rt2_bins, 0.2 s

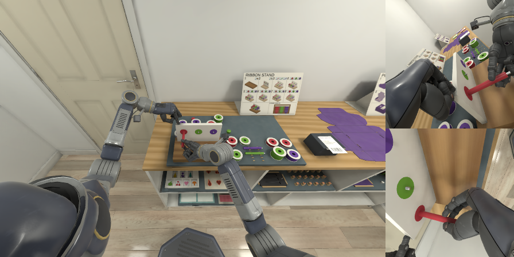R 485 161 126, 44 90 -4, 1 -5 -100, 7, tips 12 34 124, 24 55 124, 6 57 125, -10 42 56, -22 41 51. L 557 215 185, 16 -41 -90, -30 85 -44, 0, tips 21 -44 80, 17 -51 125, 6 -44 74, -10 -40 66, -22 -39 60. Base. Head 14 45. Camera 108 21 629, 68 17 -71, 25 -97 0

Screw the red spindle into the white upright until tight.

0 127 128 129 103 122 130 232 126 119 131 129 133 129 128 133 130 128 128 128 128 128 128 128 128 128 128 128 128 255 128 128 128 128 128 128 128 128 128 128 128 128 128 128 128 128 128 128 128 128
